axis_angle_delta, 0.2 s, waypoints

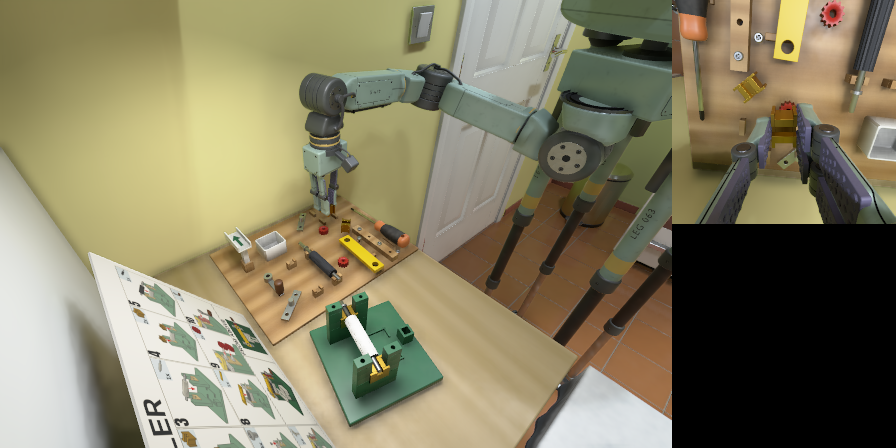R 736 -150 102, 0 0 -100, 88 47 0, 22. Base. Camera 895 455 532, -22 -75 -62, -96 30 -1

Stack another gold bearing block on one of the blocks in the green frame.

position: 0.8 4.8 1.3; rotation: 0.00 0.00 1.00 11.5; gripper: 0.0
base: 0.0 0.0 0.0
